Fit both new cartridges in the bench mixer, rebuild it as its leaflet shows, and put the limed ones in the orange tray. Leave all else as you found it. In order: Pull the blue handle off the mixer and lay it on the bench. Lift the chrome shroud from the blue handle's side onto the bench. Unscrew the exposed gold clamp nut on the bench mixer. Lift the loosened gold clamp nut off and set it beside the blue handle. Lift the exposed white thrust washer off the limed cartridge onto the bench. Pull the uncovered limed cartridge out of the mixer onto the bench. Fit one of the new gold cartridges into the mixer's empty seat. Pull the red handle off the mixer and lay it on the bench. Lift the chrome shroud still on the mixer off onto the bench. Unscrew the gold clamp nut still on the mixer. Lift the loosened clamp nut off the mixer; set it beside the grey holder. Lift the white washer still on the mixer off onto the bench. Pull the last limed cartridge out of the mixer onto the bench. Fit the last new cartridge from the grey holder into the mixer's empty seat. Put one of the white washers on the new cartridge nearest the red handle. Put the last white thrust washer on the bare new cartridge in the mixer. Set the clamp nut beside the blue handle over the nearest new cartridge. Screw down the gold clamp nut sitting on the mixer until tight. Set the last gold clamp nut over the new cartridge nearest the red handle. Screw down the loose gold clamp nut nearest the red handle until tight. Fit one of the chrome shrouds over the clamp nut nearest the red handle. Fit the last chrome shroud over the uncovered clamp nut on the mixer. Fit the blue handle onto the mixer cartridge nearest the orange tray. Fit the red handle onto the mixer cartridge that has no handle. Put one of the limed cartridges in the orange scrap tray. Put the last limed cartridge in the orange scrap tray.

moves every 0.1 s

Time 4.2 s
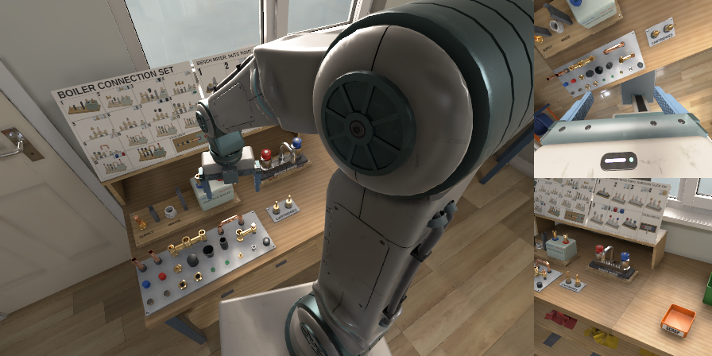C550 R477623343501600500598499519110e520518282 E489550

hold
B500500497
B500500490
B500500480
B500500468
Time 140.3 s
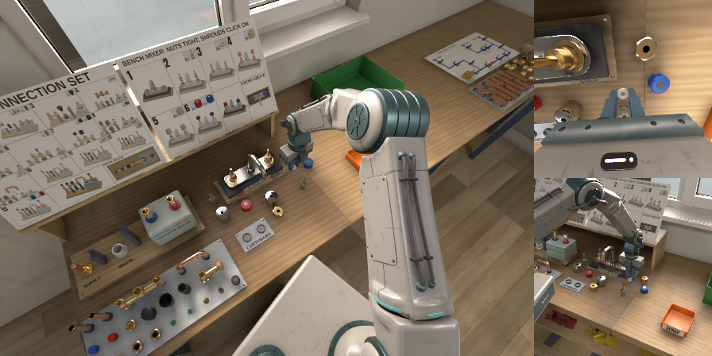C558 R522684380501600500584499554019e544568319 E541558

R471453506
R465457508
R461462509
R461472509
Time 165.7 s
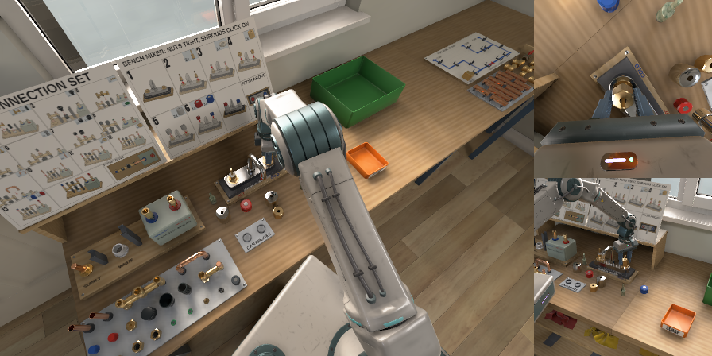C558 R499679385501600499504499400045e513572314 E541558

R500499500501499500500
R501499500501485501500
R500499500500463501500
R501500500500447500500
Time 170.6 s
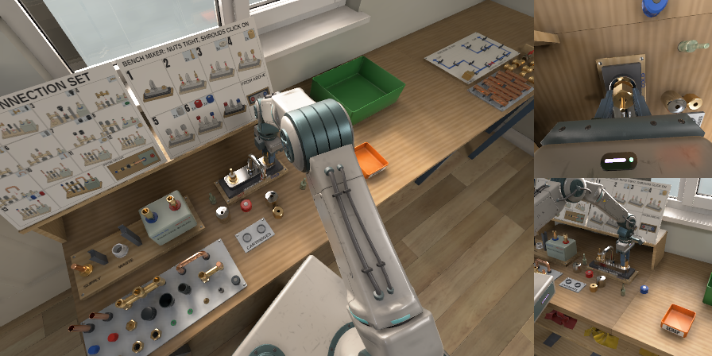C558 R499679385500600500544500410033e516572314 E541558

R500499501500544501500
R500498501500522500500
hold
hold
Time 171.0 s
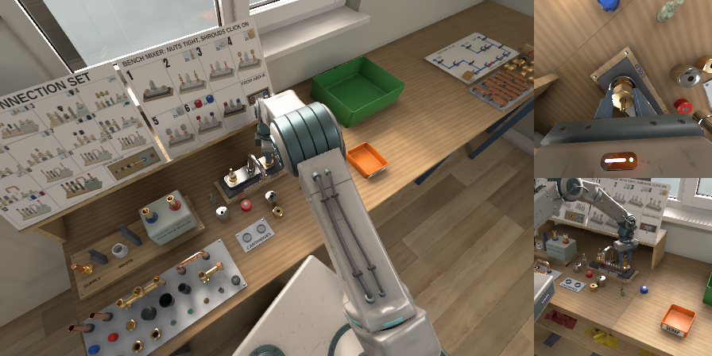C558 R499680385500600500505500400033e513572313 E541558

R500500500500500500500
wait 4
R500500500500500500500
hold
hold
hold
R500500500500500500512
R500499500500499500500
R500499501
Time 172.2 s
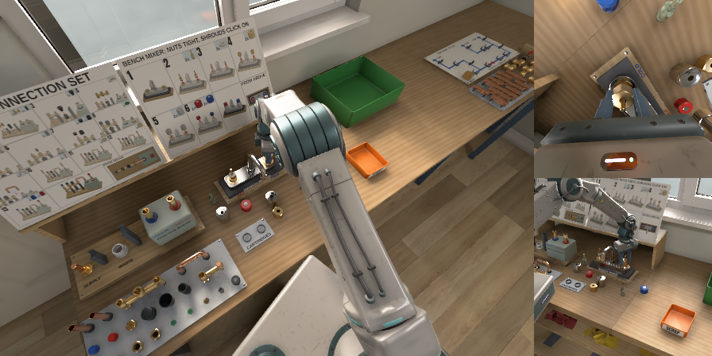C558 R499680385500600500504500400033e513572313 E541558

R500499501501499500500
hold
hold
hold
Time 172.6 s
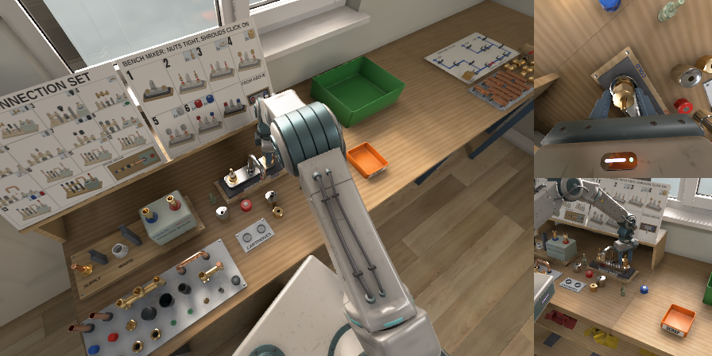C558 R499679385500600500505500400045e513572313 E541558

hold
R500500499500494500500
R500500499500474500500
R501500500500455500500
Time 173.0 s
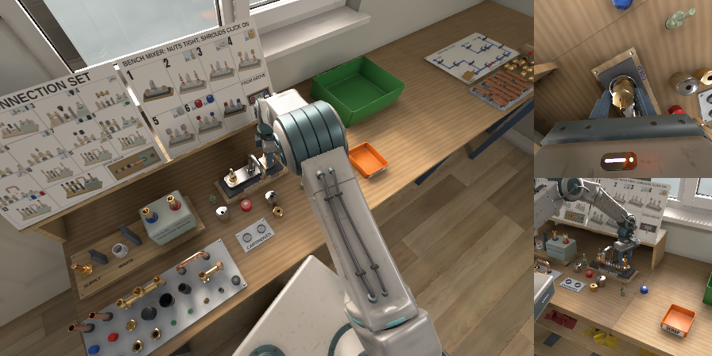C558 R499679385500600500528500404045e514572314 E541558

R501500500500446500500
R500500500500445500500
R500500499500445500500
R500500500500445499500
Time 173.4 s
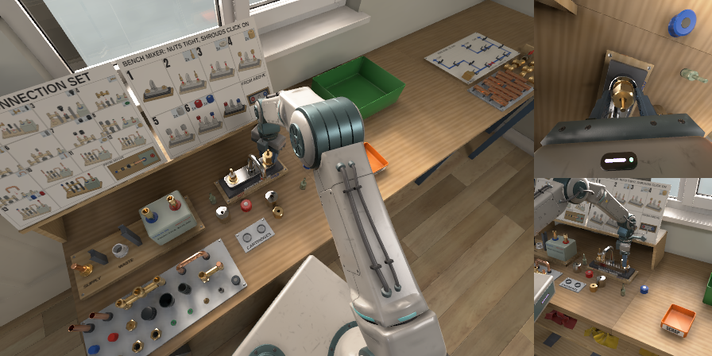C558 R499679385500600500587500452045e521571316 E541558

R500500500500445499500
R500500499500444500500
R501500499500444500500
R501500500500445500500
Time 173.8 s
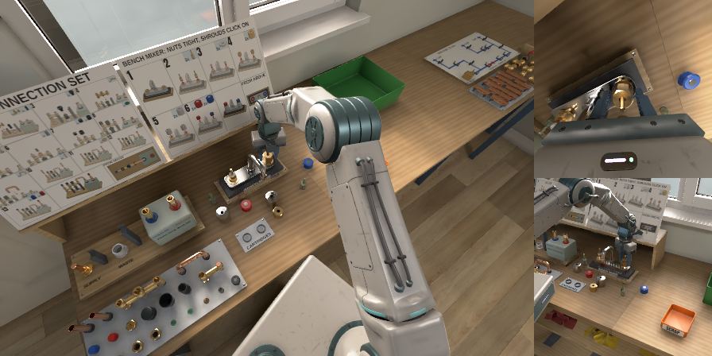C558 R499679385500600500596500528045e527571318 E541558

R499500500500445500500
R499500500500445500500
R500500499500445500500
R501500499501445500500
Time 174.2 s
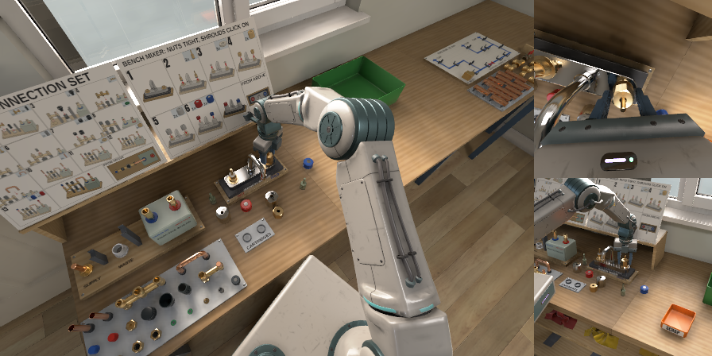C558 R499679385500600500548500588045e534573320 E541558

R500500500501445500500
R500500500500451500500
R500500500500470500500
hold
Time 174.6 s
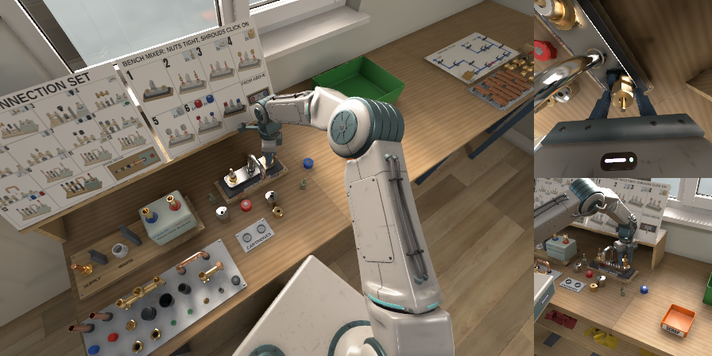C558 R499680385500600500494500600045e539575321 E541558

hold
R500499500500501500460
R500500500500501500460
R500500500500500500490
R500500500500500500490
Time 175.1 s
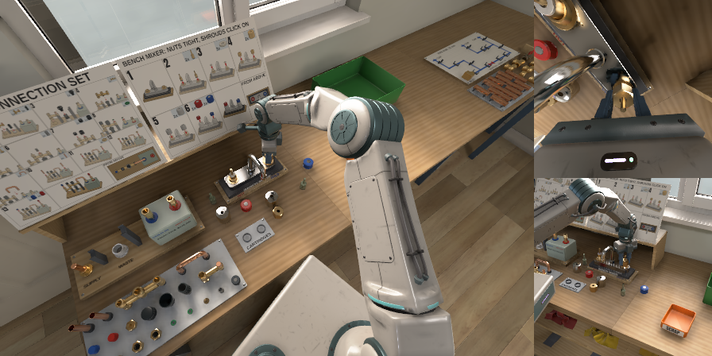C558 R499679385500600500495500600033e539575321 E541558

R500500500500506500490
R500500500500526500500
R500500500500545500500
R500500500500554500500
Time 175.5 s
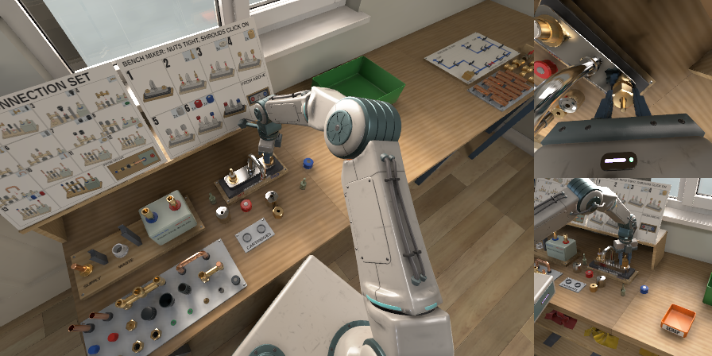C558 R499679385500600500527500596033e536574321 E541558

R500500500500554500500
R500500500499554500500
R500500500499555500500
R500500500499555500500
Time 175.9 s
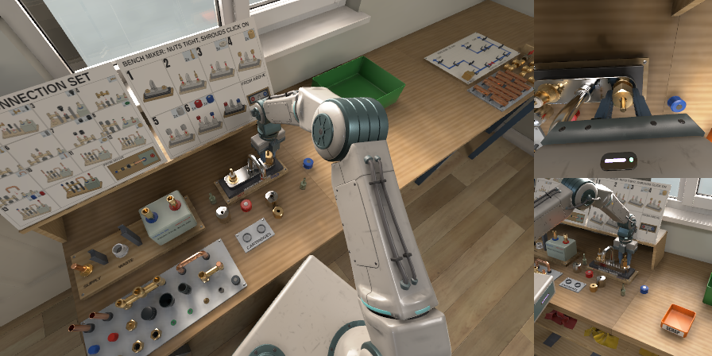C558 R499680385500600501587500550033e530572319 E541558

R500500500499555500500
R500500500499555500500
R500500500499555501500
R500500500500555501500
